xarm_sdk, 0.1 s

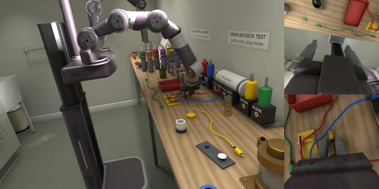R 516 -153 877, 4 60 -80, 100 -8 -1, 26. L 362 200 1169, 0 0 -100, 0 -100 0, 94. Base. Camera 187 -1103 1293, 7 93 -36, 98 -13 -13
right.set_servo_cartesian([516.5, -153.1, 877.2, -179.1, -37.2, 85.0])
right.set_gripper_position(239)
left.set_servo_cartesian([362.0, 200.3, 1169.4, -180.0, 0.1, 0.0])
left.set_gripper_position(850)
base.move(0.0, 0.0, 0.0)

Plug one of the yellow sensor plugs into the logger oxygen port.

right.set_servo_cartesian([517.0, -142.9, 871.2, -179.2, -37.2, 85.0])
left.set_servo_cartesian([362.0, 200.4, 1169.3, -179.9, 0.0, 0.0])
